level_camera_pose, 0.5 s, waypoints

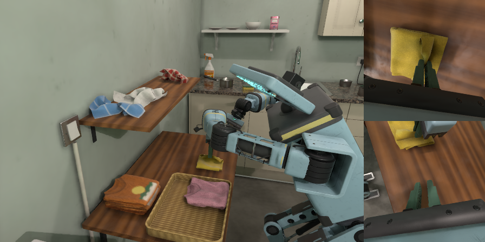R 242 613 1306, -53 77 -36, -83 -38 40, 14. L 143 656 1159, -8 96 -26, 25 27 93, 5. Base. Camera 1491, 0 37 93, 100 1 0
R560653577447577464417462540014 L536664540492596474525527593005 B500500500

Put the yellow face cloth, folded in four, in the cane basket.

R560653577447577464417461540014 L536664540493596474525527593020
